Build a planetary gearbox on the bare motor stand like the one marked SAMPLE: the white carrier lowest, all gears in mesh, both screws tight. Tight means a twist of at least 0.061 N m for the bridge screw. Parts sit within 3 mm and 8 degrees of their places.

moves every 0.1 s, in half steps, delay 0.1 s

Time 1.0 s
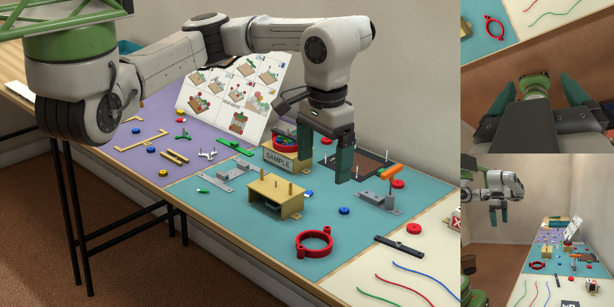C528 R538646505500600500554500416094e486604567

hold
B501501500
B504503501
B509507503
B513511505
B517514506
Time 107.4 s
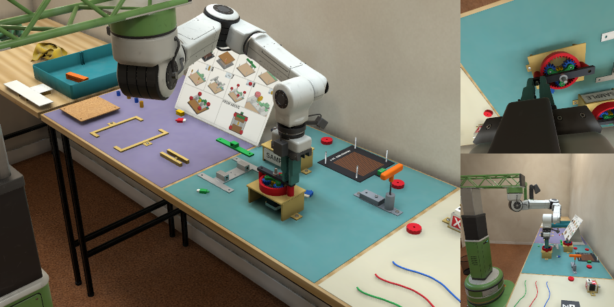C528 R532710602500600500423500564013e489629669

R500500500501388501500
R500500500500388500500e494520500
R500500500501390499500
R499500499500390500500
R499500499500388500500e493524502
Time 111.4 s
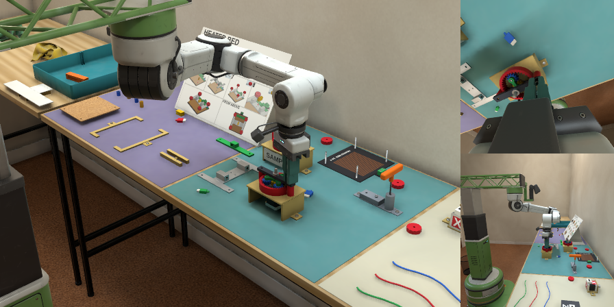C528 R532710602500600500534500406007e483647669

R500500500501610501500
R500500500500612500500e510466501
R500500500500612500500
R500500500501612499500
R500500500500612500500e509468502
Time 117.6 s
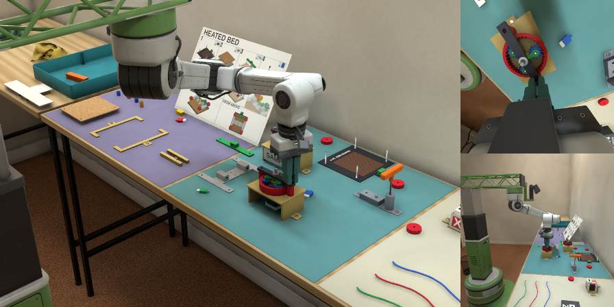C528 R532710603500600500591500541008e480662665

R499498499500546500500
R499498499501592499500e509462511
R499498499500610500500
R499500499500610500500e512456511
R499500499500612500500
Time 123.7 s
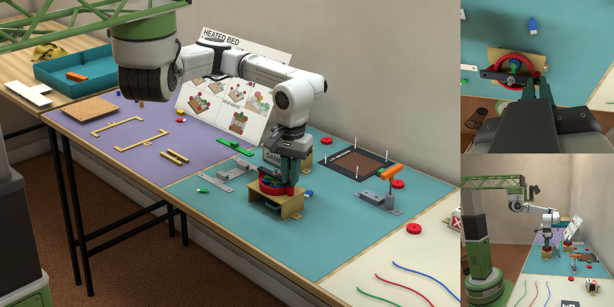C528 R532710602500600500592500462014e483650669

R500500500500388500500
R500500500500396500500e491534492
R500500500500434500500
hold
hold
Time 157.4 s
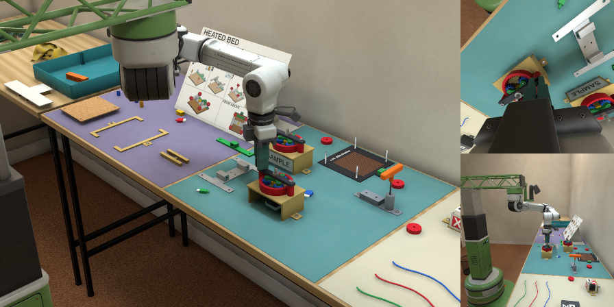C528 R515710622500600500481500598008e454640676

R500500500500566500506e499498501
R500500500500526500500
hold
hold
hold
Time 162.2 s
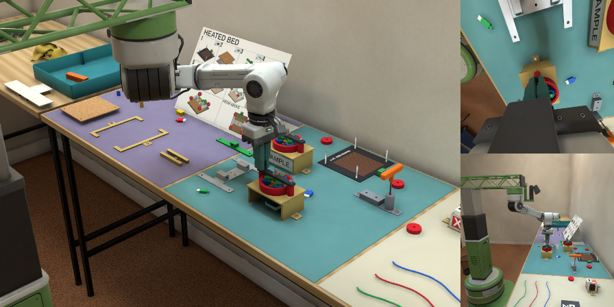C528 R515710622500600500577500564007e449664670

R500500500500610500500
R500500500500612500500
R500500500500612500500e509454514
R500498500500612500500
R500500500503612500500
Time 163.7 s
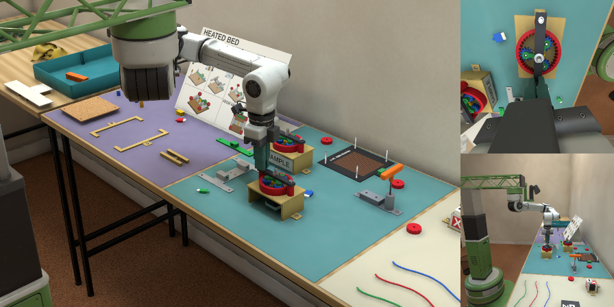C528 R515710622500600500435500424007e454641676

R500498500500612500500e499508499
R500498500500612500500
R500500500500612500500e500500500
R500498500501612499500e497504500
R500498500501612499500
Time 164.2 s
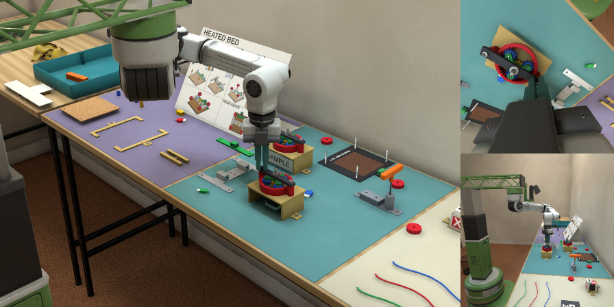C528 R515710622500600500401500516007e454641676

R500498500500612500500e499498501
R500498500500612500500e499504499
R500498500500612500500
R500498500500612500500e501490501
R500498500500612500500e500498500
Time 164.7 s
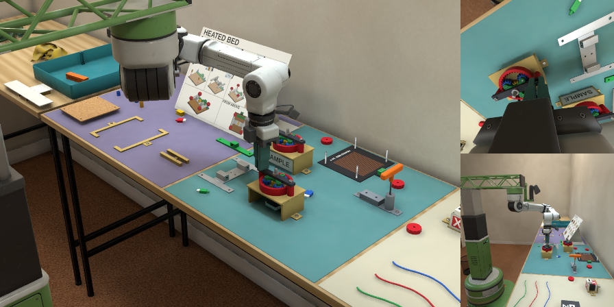C528 R515710622500600500462500593007e454640676

R500498500500604500510
R500498500500568500506
hold
R500498500500504500500
hold
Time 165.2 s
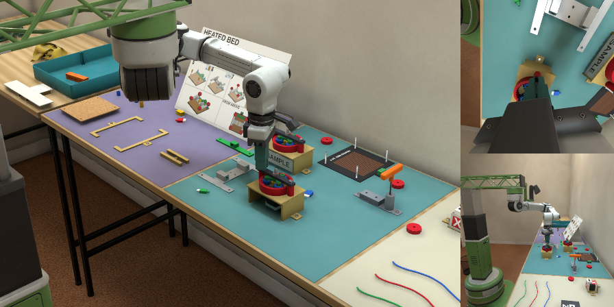C528 R515710622500600500532500595010e454638676

hold
hold
hold
R504486498500492500500e500506500
R514474497500480500500e507516498
R532472492500454500500e528520496
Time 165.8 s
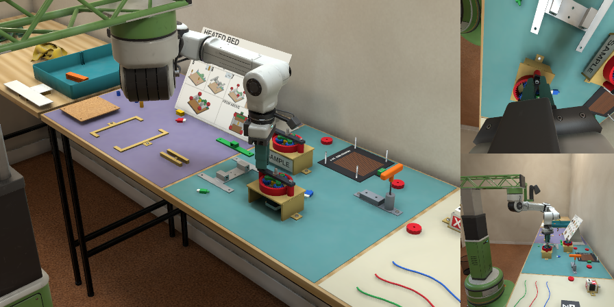C528 R516708622500600500528500596013e454638676

R549478488500428500500
R559482486500412500500
R562486486500406500525
R563488485500406500500
R563488485500406500500e560512485
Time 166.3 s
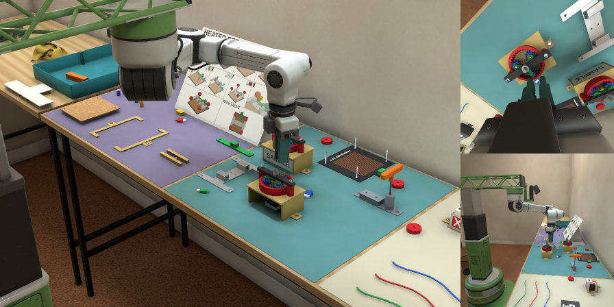C528 R530703619500600500459500591013e466644675

R563490485500406500500e560510482
R563490485501406499500e559508481
R562492486501406499500e556512478
R562492486500406500500e554510477
R565494486500404500500e556506475
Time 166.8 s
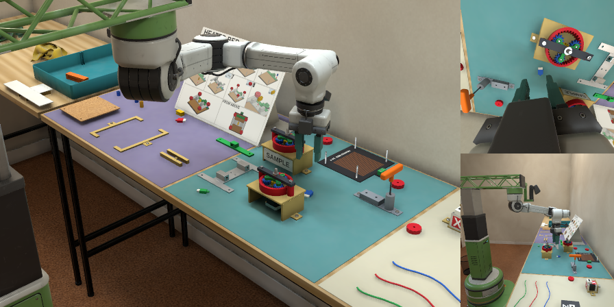C528 R546701615500600500404500528038e482647670

R565494486500404500500
R563494485501406499500
R562496486501406499500
R563496485500406500500
R563498485500406500500e550502467
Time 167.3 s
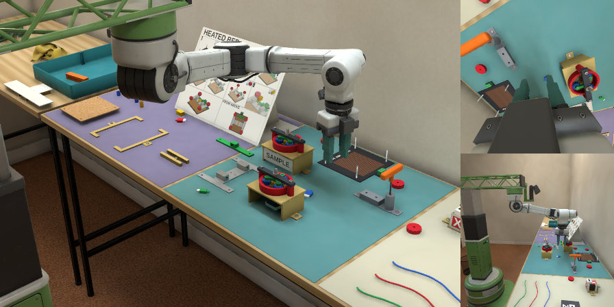C528 R565699612500600500421500438038e499650661

R562498486501406499500
R562498486501406499500
R562500486500406500500
R563504485499406499500e545502460
R563506485501406499500
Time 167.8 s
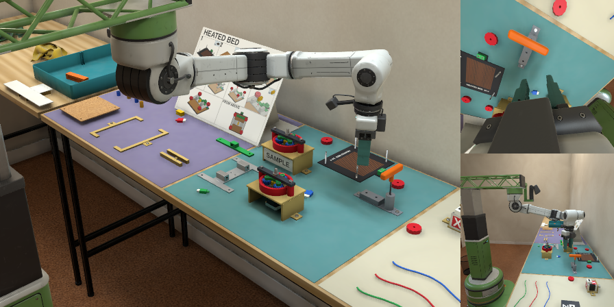C528 R582700608499600500496500400038e512651651

R563506487501406499500
R562514486501410499500
R555522488500418497500e532508459
R536538490499446499500e519512471
R517550496500474500500
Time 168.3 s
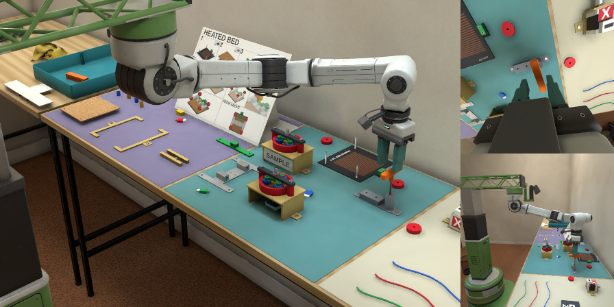C528 R596703605500600500561500421038e521652641

R504550498
R500538500
R499520501
hold
hold
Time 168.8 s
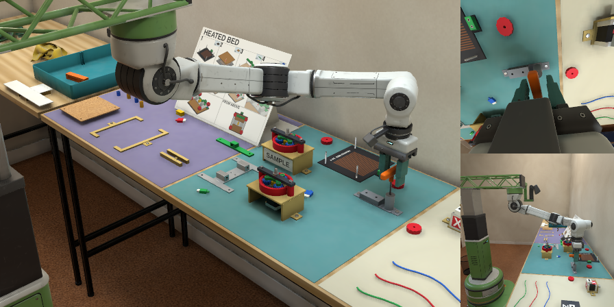C528 R597713605500600500566500425038e521657638

hold
hold
R499500499500500500462
hold
hold
R500498500
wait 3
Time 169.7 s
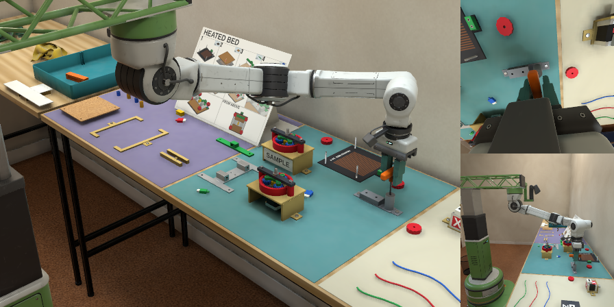C528 R597713605500600500566500425021e521657638

hold
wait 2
R500480500
R500458500
R500438500
R499430499500498500500
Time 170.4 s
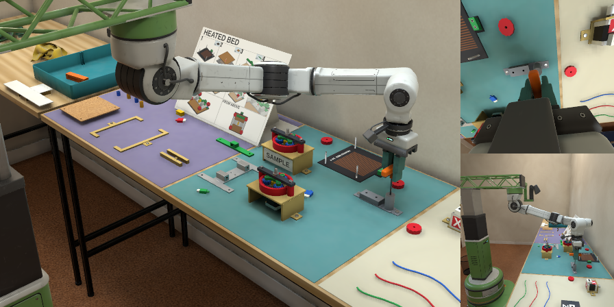C528 R597709605500600500566500425020e521655639

R486436498500492500500e496472516
R469450498500482500500e485484525
R441460500500464500500e469486542
R412462498500448500500e452474561
R391464497499436501500e441462570
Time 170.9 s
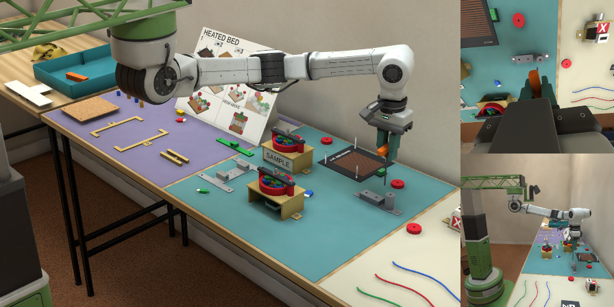C528 R588693605501600500579500439020e516647648

R380468498499430501500e436454569
R374472495499428501500e432454565
R371476495499426501500e430474555
R372480497497426503500e429470551
R375484497497426503500e432466544
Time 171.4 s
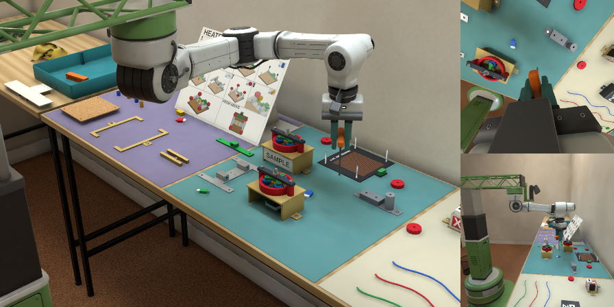C528 R556686603501600500600499499020e498638664

R387494496499434501500
R406504495499446501500
R442514498499464501500
R472522498500482503500
R490516499
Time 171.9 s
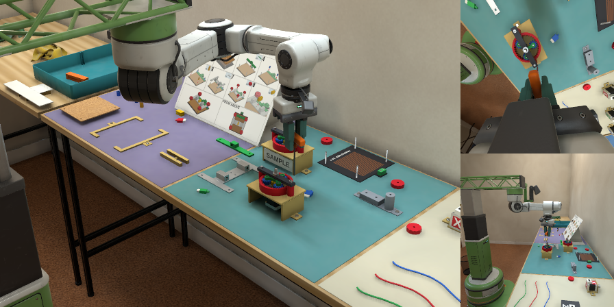C528 R533686602501600500590499543020e486637670

R497506500500498500500
hold
hold
hold
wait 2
R499502499500506500500
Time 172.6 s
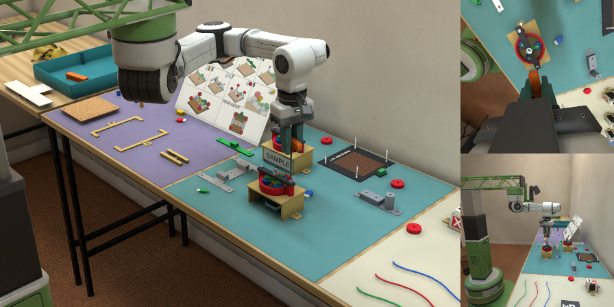C528 R532688602500600500589500546020e486639670

R499504499500512500500
R500508500500518500500
R500508500500530500500
R500506500500562500500
R500504500500592500500e500494500
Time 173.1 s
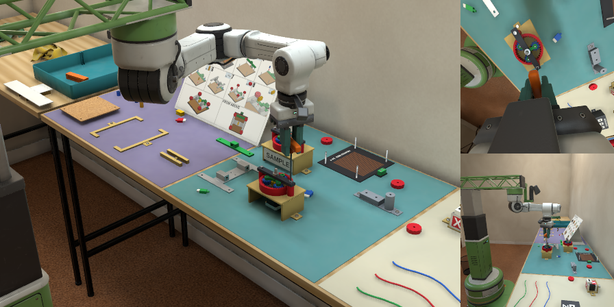C528 R532689602500600500594500533020e486639670

R500504500500608500500
R500504500500612500500
R500504500500612500500e499494501
R500506500500612500500
R500506500500612500500e499494501
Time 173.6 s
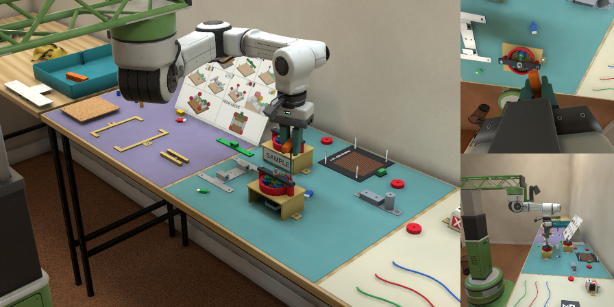C528 R532689602500600500583500444020e485638670

R500506500500612500500
R500506500500612500500e499494501
R500506500500614500500
R500506500500614500500
R500504500500612500500e500496500
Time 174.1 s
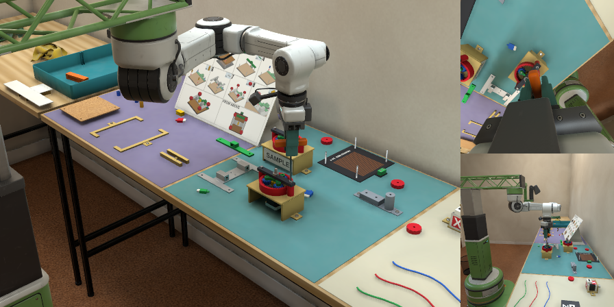C528 R532689603500600500496500400020e485636670

R500502500500612500500
R501502499500612500500
R501502499500612500500e503494500
R501502499500608500500
R500502500500584500500
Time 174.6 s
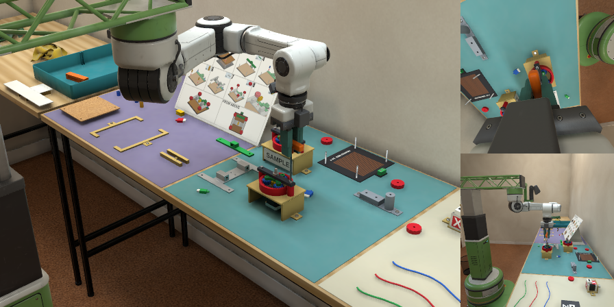C528 R532690603500600500413500450020e486635670

R500502500500558500500e497494503
R500502500500544500500
R500500500500484500500
hold
hold
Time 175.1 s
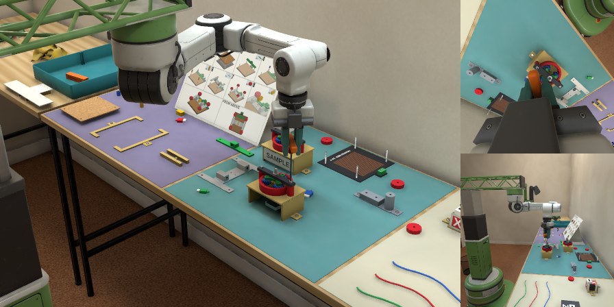C528 R532690603500600500401500487020e486634670

hold
hold
R499486501500490500500
R496472504500478500500
R492472509500452500500
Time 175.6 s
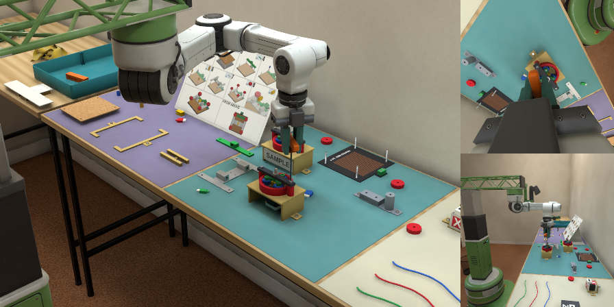C528 R532688603500600500403500476020e485634670

R488478513500428500500
R485484516500412500500
R484488518501406501500e476486511
R484492518501404501500e474486511
R484492518500404500500e471488511
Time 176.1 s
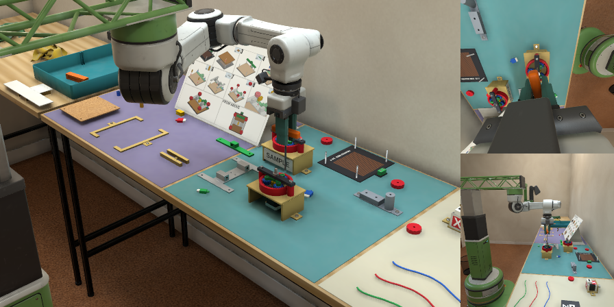C528 R529683607499600500442500418020e480631672

R484492515500404500500
R485494516500404500500
R484498518500404500500e469490507
R484496518500404500500
R484496518501404501500e473506508
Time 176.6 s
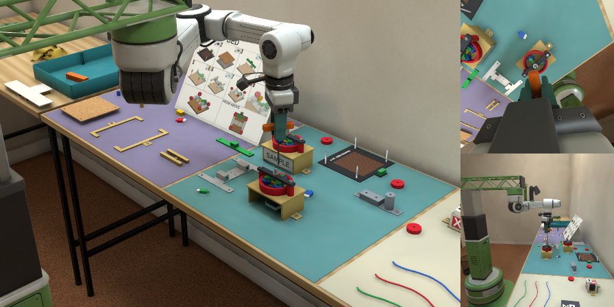C528 R524682612500600500535500406020e471628675

R484496518500404500500e476524505
R484502518500404500500e473540505
R484502518500404500500e476542502
R484500518501404501500e475530504
R484502518501404501500
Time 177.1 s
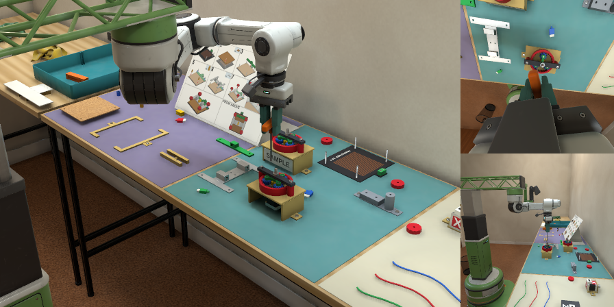C528 R520682616500600500591500459020e465634676

R485506516501404499500e475524501
R485508516501404499500
R485510516500408500500
R485514516500416500500
R489522512500440500500
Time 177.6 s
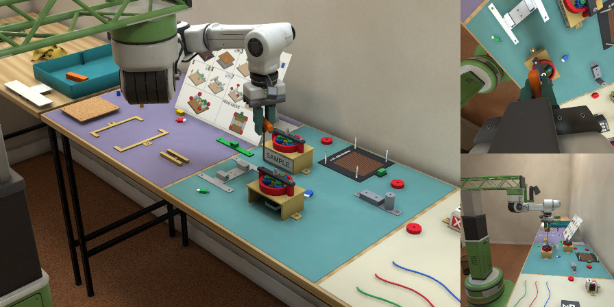C528 R516684621500600500588500548020e457641676

R495524506500466500500e486494501
R499516501e493486502
hold
R500500500500500500500
hold
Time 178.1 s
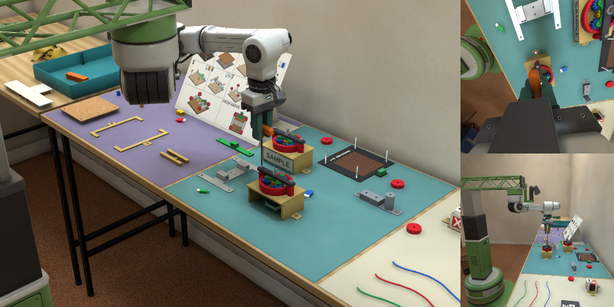C528 R515688622500600500579500561020e454640676

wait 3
R500502500500506500500
R500506500500512500500
R500508500500518500500
R500508500500530500500
R499506499500560500500
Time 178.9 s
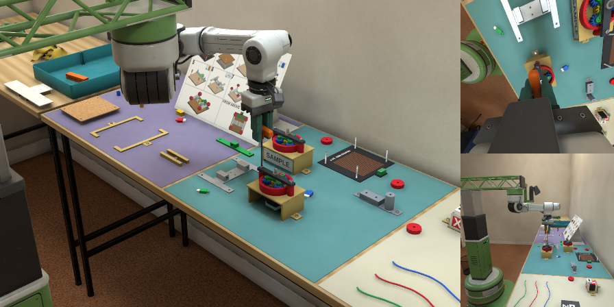C528 R515689622499600500584500555020e454641676

R497504500500592500500e496494502
R497504500500608500500
R500504500500610500500e503508497
R500504500501610501500
R500504500501612501500
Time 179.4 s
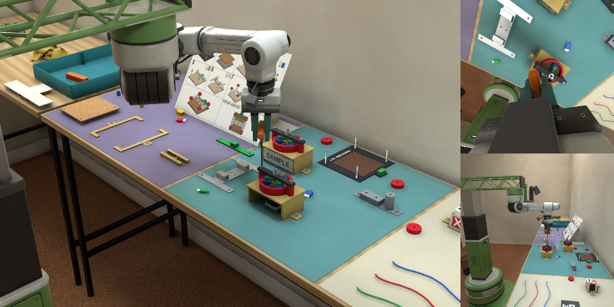C528 R515689622500600500598500480020e454641676

R500504500500612500500
R500504500500612500500
R500504500500610500500
R500504500500610500500e500492500
R500504500501612501500e503506500
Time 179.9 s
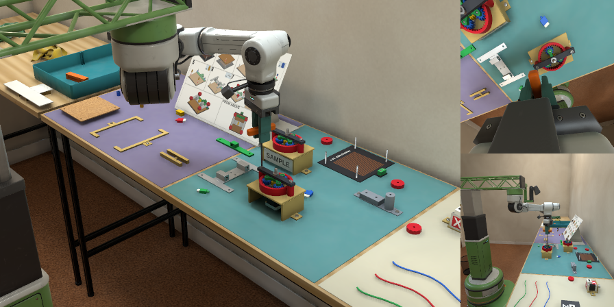C528 R515689622500600500536500407020e454641676

R500504500501612501500
R500504500500612500500
R500500500499610501500
R500500500500610500500e499490501
R499502499500612500500
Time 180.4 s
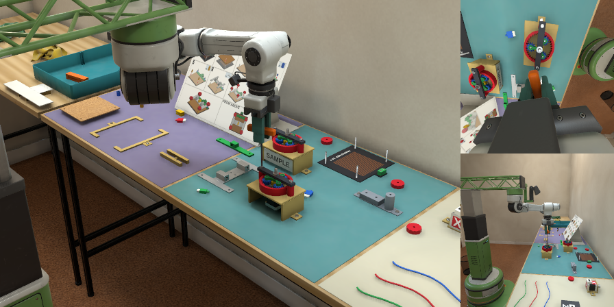C528 R515690622500600500440500420020e454642676

R499502499500612500500
R500500500501608501500e504510498
R500500500501584501500
R500502500499558501500
R500500500500488500500
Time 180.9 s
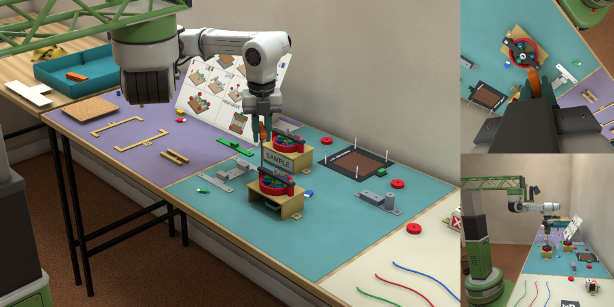C528 R515690622500600500400500498020e454642676

hold
hold
hold
hold
R504486498500496500500
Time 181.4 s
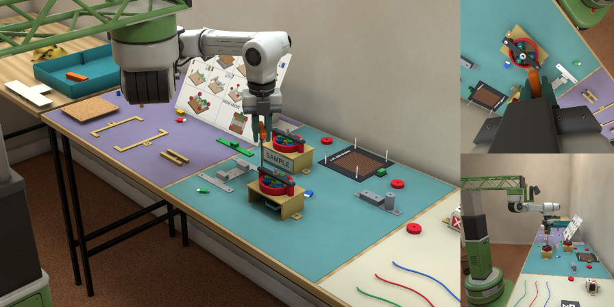C528 R515690622500600500400500493020e454642676

R515476495500488500500
R542478490500466500500
R572490484500444500500e578486493
R595498479500426500500e594490486
R608502474501416499500e607496476
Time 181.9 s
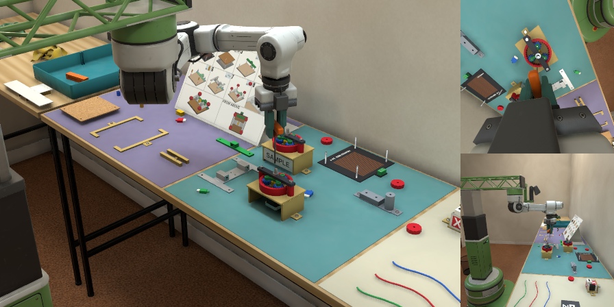C528 R526686620499600500407499464020e464640676

R614508474501410499500e605500469
R616512474501408499500e603504462
R616514474500408497500e593506458
R616516474500408497500e590508452
R615518475501408499500e586508448
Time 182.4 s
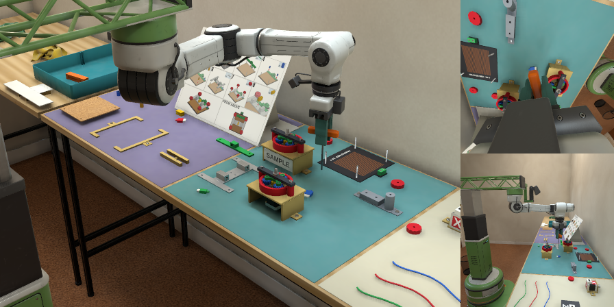C528 R556689614499600500463500407020e492640667

R616522474501408499500e588508440
R616524474500408497500e581510436
R614528474500410497500e578512430
R601532479501420499500e569512431
R584536482501432499500e553514440
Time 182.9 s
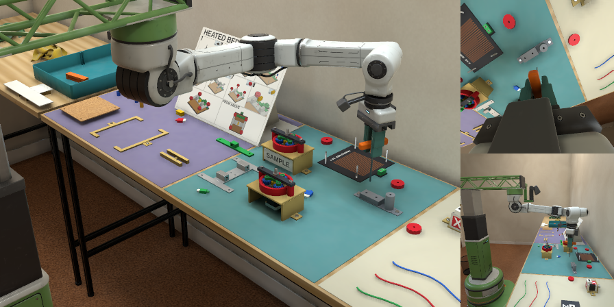C528 R586695607499600500543500410020e514642651

R555532491500456497500e531514461
R527528495500478497500e512514481
R508518500
hold
hold
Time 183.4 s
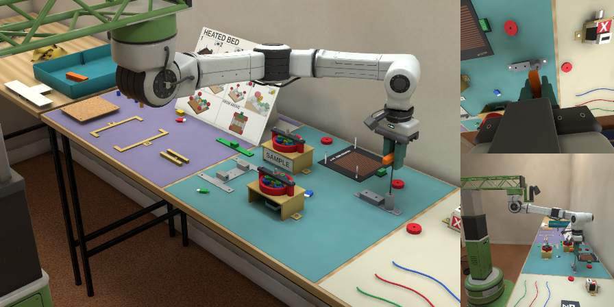C528 R597702605500600500567500425020e523645642

R500498500
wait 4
R501502499
R500504497
R500508497
R500508500
R500510500
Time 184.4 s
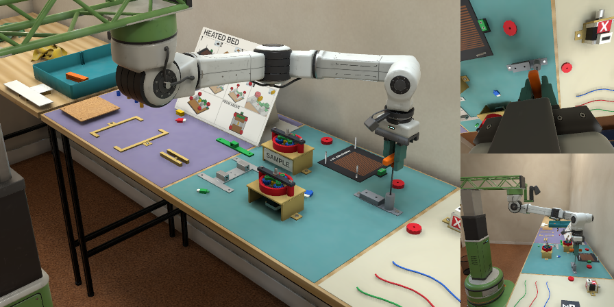C528 R597703605500600500566500425020e523646641

R500510500
R500510500
R500510500
R499510499
R499510499
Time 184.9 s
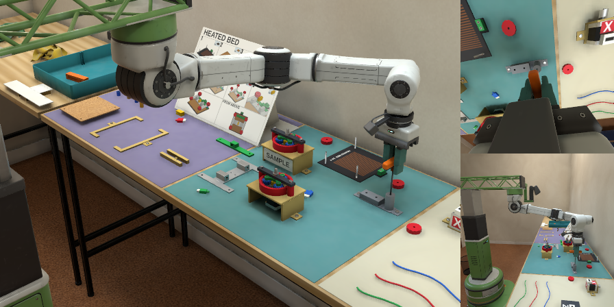C528 R597706605500600500566500425020e523647641

R500508500
R500508500
R500510500
R500510500
R500510500
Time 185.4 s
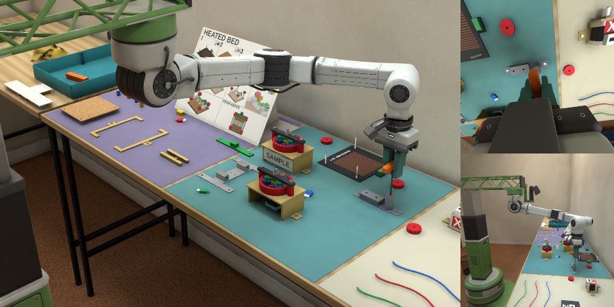C528 R597709605500600500566500425020e522649641

R499510499
R500510500
R500508500
R500508500
R500510500
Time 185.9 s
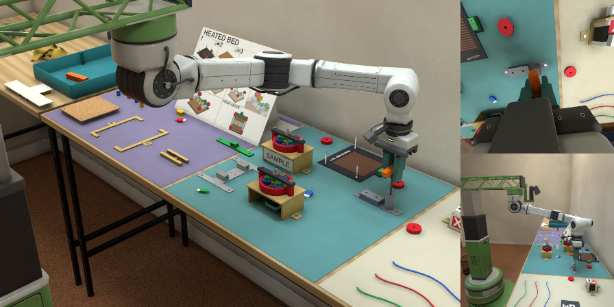C528 R597711605500600500566500425020e522650641

R500510500
R500506500
hold
hold
R499500499500500500518
hold
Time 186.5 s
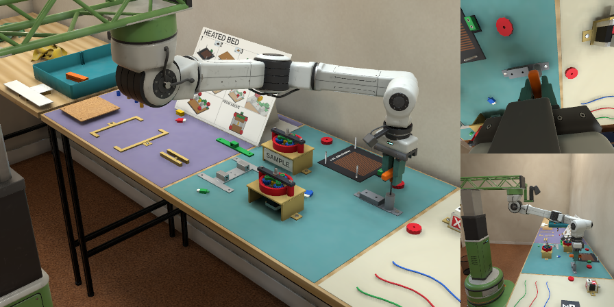C528 R597713605500600500567500425020e522651640

hold
hold
hold
hold
hold
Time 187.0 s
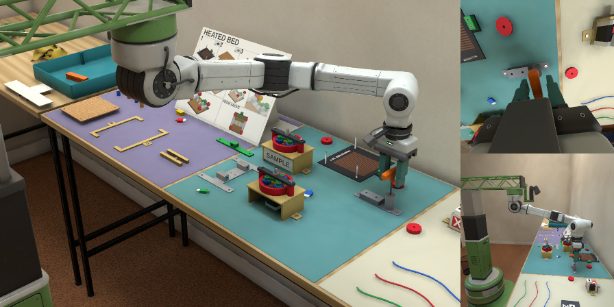C528 R597713605500600500566500425038e522651640

hold
R500482500500500500540e500484500
R500464500500500500540e501476501
R497444500500500500540e502468507
R493438499500500500540e500468511
